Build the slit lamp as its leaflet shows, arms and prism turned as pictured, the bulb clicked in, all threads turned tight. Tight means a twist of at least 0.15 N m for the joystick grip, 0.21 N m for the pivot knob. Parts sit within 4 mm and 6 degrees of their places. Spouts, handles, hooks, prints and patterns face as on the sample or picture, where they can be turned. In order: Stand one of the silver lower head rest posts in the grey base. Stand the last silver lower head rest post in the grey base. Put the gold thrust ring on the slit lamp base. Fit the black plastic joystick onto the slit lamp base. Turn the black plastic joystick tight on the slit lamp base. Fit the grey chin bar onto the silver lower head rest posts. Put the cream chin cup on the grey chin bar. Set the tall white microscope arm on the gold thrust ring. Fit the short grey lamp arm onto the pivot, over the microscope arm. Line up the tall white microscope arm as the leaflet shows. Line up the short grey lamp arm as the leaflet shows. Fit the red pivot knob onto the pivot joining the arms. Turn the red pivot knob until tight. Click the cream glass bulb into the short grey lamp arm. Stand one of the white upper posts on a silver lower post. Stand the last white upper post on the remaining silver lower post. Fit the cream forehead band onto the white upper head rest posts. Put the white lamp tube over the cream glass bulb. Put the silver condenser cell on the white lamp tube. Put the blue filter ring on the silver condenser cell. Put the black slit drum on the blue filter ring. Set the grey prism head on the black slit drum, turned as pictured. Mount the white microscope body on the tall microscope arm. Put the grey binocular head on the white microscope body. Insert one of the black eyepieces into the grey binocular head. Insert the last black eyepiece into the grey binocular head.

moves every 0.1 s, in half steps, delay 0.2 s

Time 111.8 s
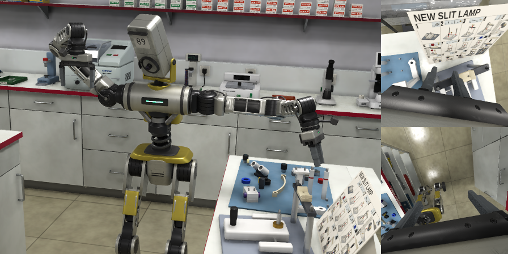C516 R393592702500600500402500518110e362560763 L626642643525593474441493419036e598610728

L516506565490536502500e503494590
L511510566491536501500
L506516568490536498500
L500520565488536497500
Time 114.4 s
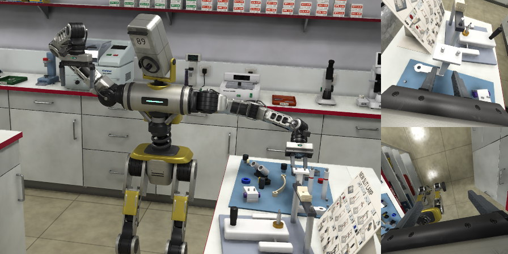C516 R393592702500600500402500518110e362560763 L619670688491571430401500513036e583630786

L494538463
L496536463
L497534466
L496530470
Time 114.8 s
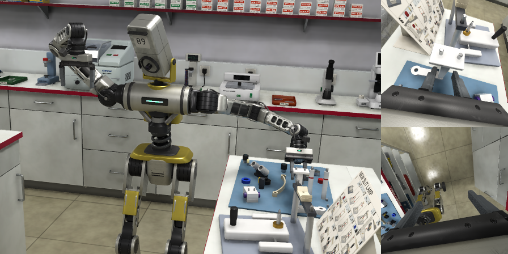C516 R393592702500600500402500518110e362560763 L618677681491571430401500513036e586632781

L497518481
hold
hold
L499500502500500500463
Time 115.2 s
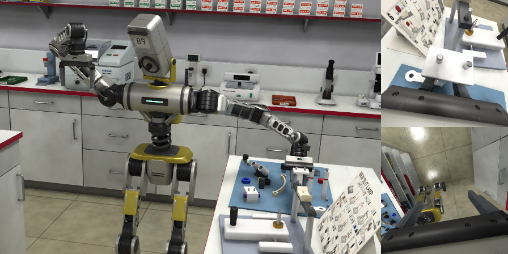C516 R393592702500600500402500518110e362560763 L617682676491571430401500513036e587632777

hold
hold
hold
hold
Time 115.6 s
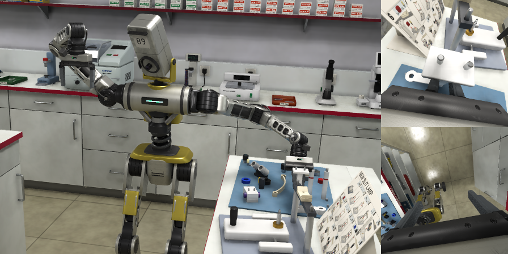C516 R393592702500600500402500518110e362560763 L617682676491571430401500513020e587632777

hold
L500484500
L498466499502500501500e501494503
L488442497503500499500e504478506
L472428499504498500500e504464511
L450420496509498499500e503456512
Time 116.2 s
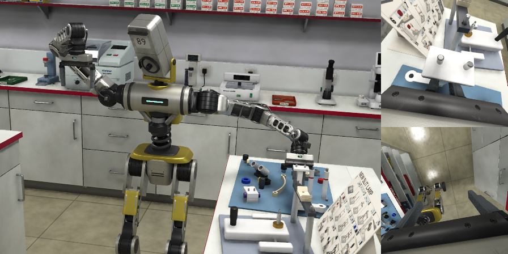C516 R393592702500600500402500518110e362560763 L616676676491572431401500512020e588630778

L431420492509498499500
L420426488507498499500
L415432485507496499500
L410440477504496500500e512474483
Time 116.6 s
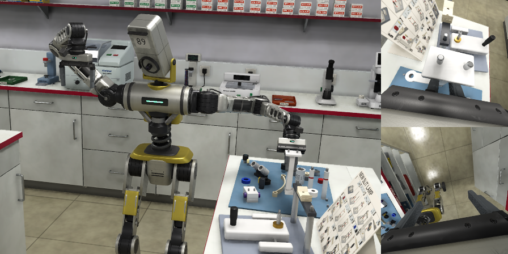C516 R393592702500600500402500518110e362560763 L603659675493576436401499510020e589620780

L409448468504498500500
L411460453502498501500
L412474441500496500500
L419484426498496499500e534488406
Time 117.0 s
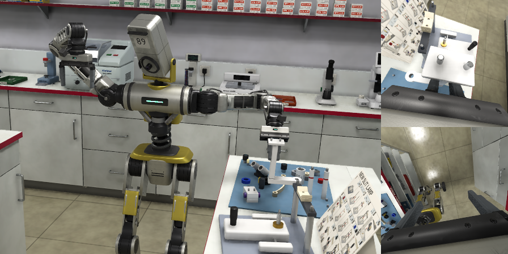C516 R393592702500600500402500518110e362560763 L584648668495579439400499508020e593614773

L429490417496496500500e530494393
L442492406493496501500e525494387
L456494400493496501500e514494382
L469492393491496501500e502496388
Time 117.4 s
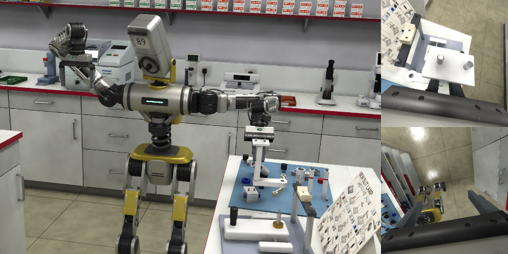C516 R393592702500600500402500518110e362560763 L568646651496577437400499505020e599612751

L483492393491496501500
L492498403492496499500
L495508420492496499500
L499522445492498499500
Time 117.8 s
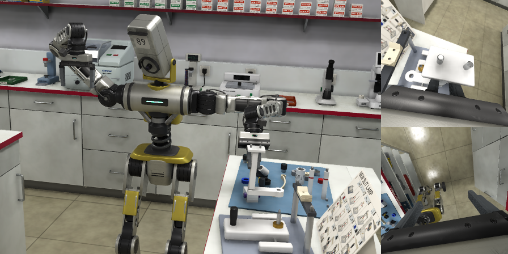C516 R393592702500600500402500518110e362560763 L563646628498574433400499503020e598611729

L503530468494498499500
L504524486
L503512497
L502502501
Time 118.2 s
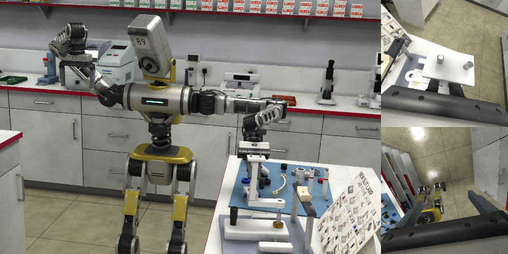C516 R393592702500600500402500518110e362560763 L563651620499571430400499501020e597612723

hold
hold
L501502503498500499500
L499504502
L499508502499500497500
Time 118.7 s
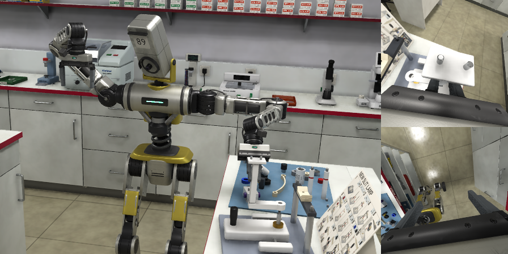C516 R393592702500600500402500518110e362560763 L563652620499571430400499501020e597612723

L500512500
L500514500
L502514501
L502510501
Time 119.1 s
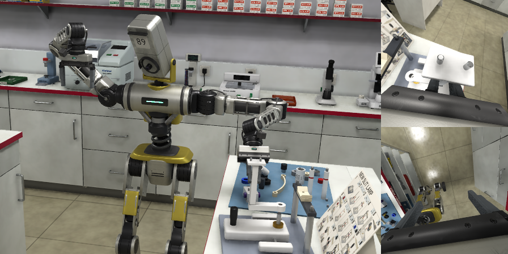C516 R393592702500600500402500518110e362560763 L563654620499571429400500501020e597612723

L499506502
L499504502
L499506502
L500508500
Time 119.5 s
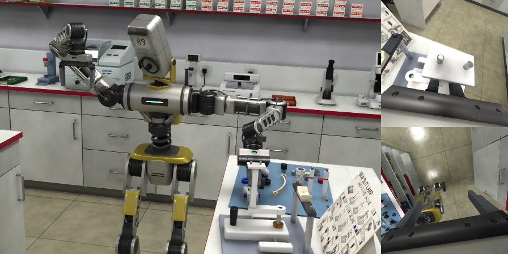C516 R393592702500600500402500518110e362560763 L563657620499571429400500501020e597613723

L500508500
L500504500
hold
hold
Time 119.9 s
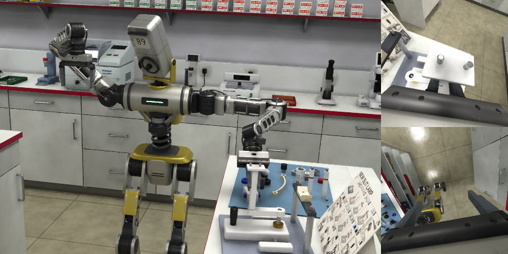C516 R393592702500600500402500518110e362560763 L563659620499571429400500501020e597613722

L499508502
L499516502
L499522502
L502522501
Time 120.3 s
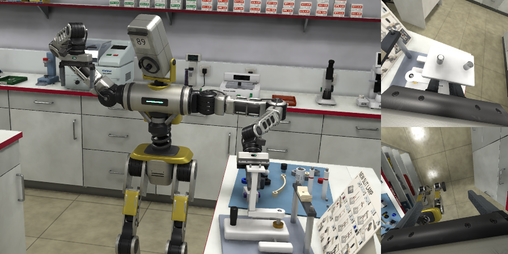C516 R393592702500600500402500518110e362560763 L563661620499570429400500501020e597613722

L502522501
L500520500
L500516500
L500510500500500500510
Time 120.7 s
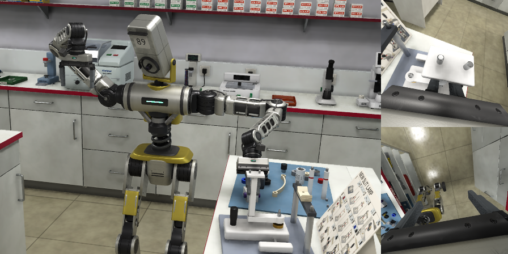C516 R393592702500600500402500518110e362560763 L563666620499571429400500501020e597614722

L502504501500500500509
hold
hold
hold
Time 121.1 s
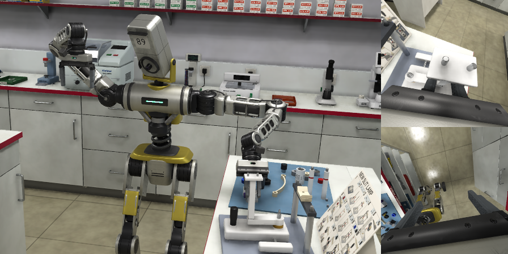C516 R393592702500600500402500518110e362560763 L563667620499570429400500501030e596614721

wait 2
L500482520
L502462540
L502446555501502498500
L505444565503502497500
L517458572509502495500
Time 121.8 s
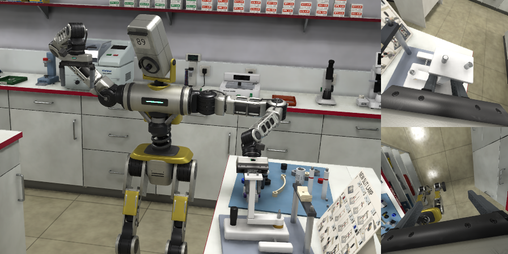C516 R393592702500600500402500518110e362560763 L563662626499571429400500501030e598612729

L532476577512504492500e506496572
L547494583515506489500e500498581
L557504590518506488517e495496587
L563512592520506489500e490490589
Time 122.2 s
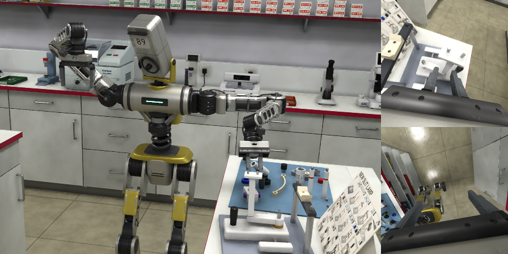C516 R393592702500600500402500518110e362560763 L568654641501575434400505504030e599610745

L565516591520506489500e484492582
L567516587520508489500e481492579
L569516588520508489500
L570516586519508491500
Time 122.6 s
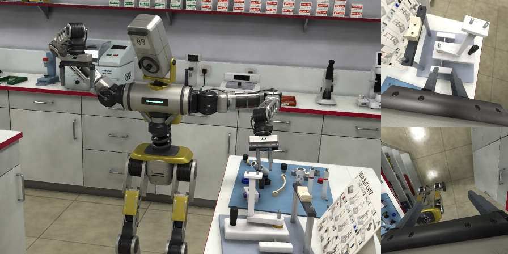C516 R393592702500600500402500518110e362560763 L582657661505583445401513510046e596609763

L570518586519508491500
L571516587518508493500e471492557
L571514587520508493500e473492547
L572512585520508493500e476494542
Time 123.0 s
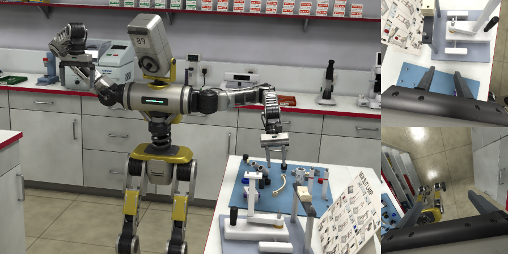C516 R393592702500600500402500518110e362560763 L597660679508590456403518518047e590606777

L573512583519508495500
L570516585519508497500
L570516585519510497500
L570516586519510497500e485494520
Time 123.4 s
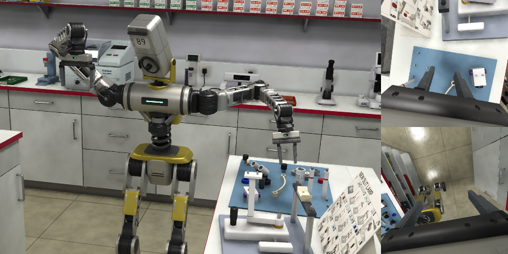C516 R393592702500600500402500518110e362560763 L612663698509595469405518526047e586604784

L566518589520510498500e489500515
L561520591520510500500e490498513
L558524592520510500500e495500507
L555526595520510500500
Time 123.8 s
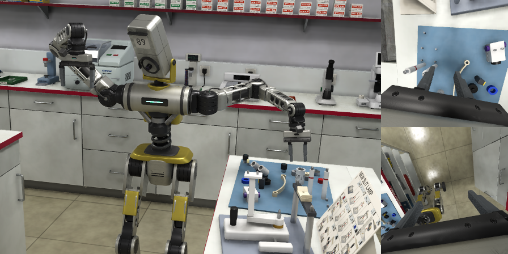C516 R393592702500600500402500518110e362560763 L627667717509598481408515535047e583603788

L550528596519510502500
L545530598518510503500
L542534596515508504500e498514504
L540538595509506504500
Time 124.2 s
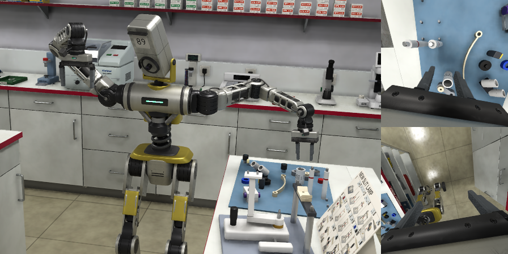C516 R393592702500600500402500518110e362560763 L638672737507600494410508543047e583603788

L538542590505502504500
L533546581502500505500
L527550568500500504500
L519550547
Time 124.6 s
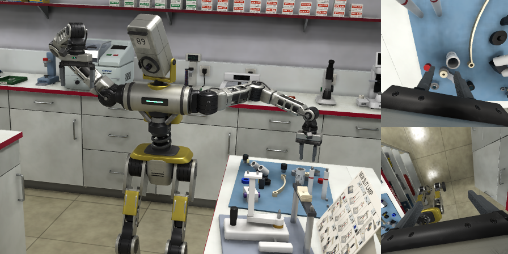C516 R393592702500600500402500518110e362560763 L647681757503600500412502547047e583609789

L511546526501500503500
L504530511
L501514503500500500500
L500506500
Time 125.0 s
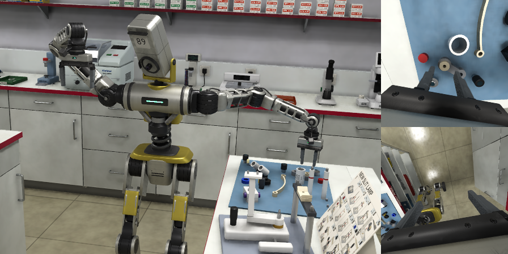C516 R393592702500600500402500518110e362560763 L650691766500600500412500547047e585615787

hold
hold
L501500498
hold
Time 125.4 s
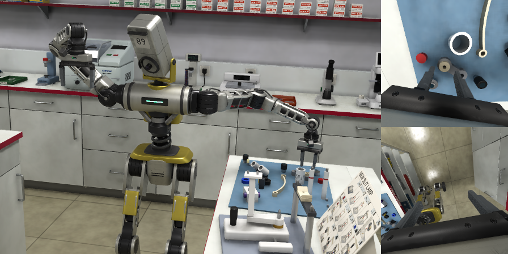C516 R393592702500600500402500518110e362560763 L650692766500600500412500547047e584615787

hold
L500512500
L498526499
L500532500e502522494
L500530500e499526497
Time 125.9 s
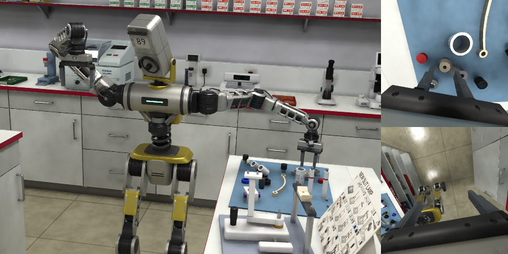C516 R393592702500600500402500518110e362560763 L650694766500600500412500547047e585617786

L500530500e500524496
L499528502e502516494
L500516500
L500506500
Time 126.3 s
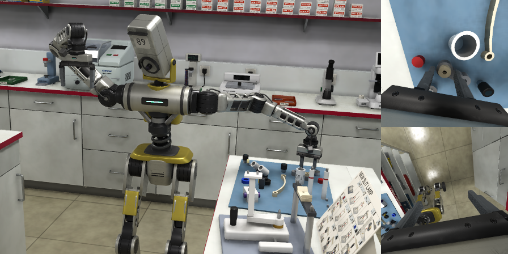C516 R393592702500600500402500518110e362560763 L650701766500600500412500547047e585621785

hold
L500500500500500500460
L500500500500500500460
L500500500500500500462
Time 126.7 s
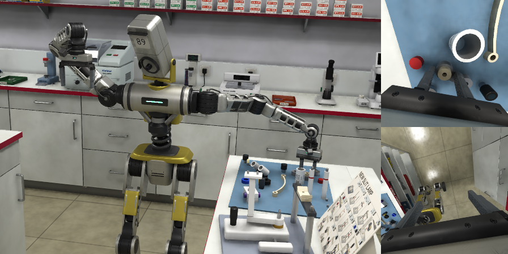C516 R393592702500600500402500518110e362560763 L650702766500600500412500547038e585622785

hold
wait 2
Le497508501
Le489530506
Le487544505
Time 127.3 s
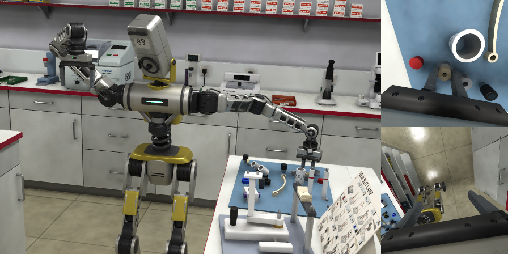C516 R393592702500600500402500518110e362560763 L650702766500600500412500547030e585622785

Le486546503
Le486548496
Le488550493
Le491538492
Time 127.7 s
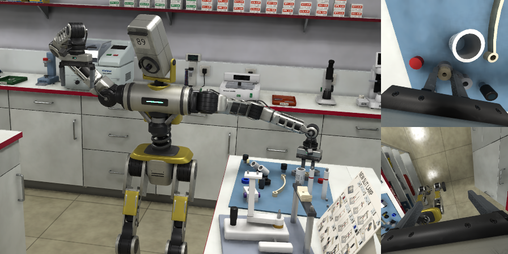C516 R393592702500600500402500518110e362560763 L650702766500600500412500547030e582632785

hold
hold
hold
L500486500
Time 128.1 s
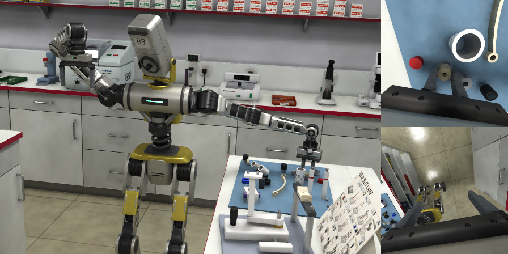C516 R393592702500600500402500518110e362560763 L650702766500600500412500547030e581637784

L501470498
L500450496500504500500
L498432495500508500500
L498414490500512500500e501466513
L497406481500514500500e505464509
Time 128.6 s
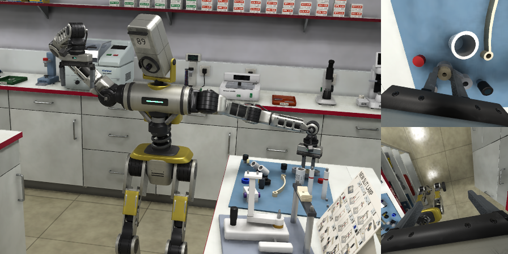C516 R393592702500600500402500518110e362560763 L650695765500600500412500548030e581632787

L495406472500514500500e509460504
L494410463502512501500e512460497
L493414456500512500500e515464491
L492420453500512500500e514468488
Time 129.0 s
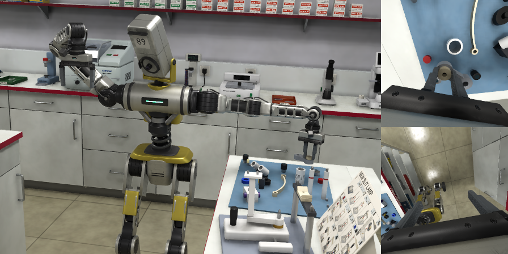C516 R393592702500600500402500518110e362560763 L649675761500600500418500557030e583624788

L491434459500510500500
L494452467500508500500
L497474481
hold
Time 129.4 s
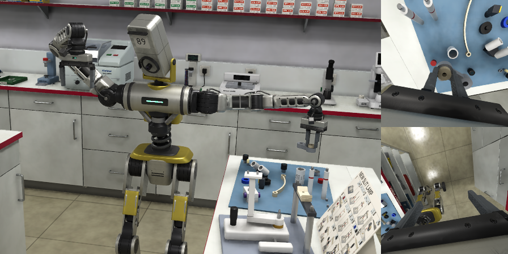C516 R393592702500600500402500518110e362560763 L647660752501600500422500563030e585618786

hold
L500500500
hold
L500498500502500501500
B505500500
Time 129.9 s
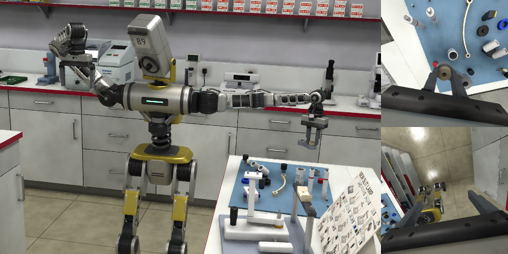C516 R393592702500600500402500518110e362560763 L647658750501600500423501564030e585618785

B516500502
B529500503
B533500504
B525500503
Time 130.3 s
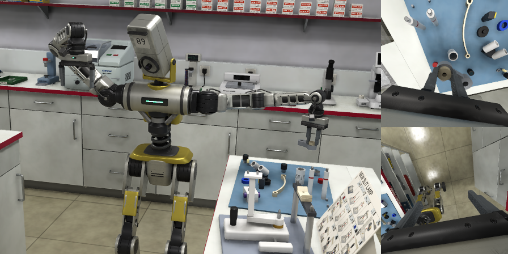C516 R393592698500600499401500517110e361560756 L647658747500600500423500564030e584617779

hold
hold
hold
hold
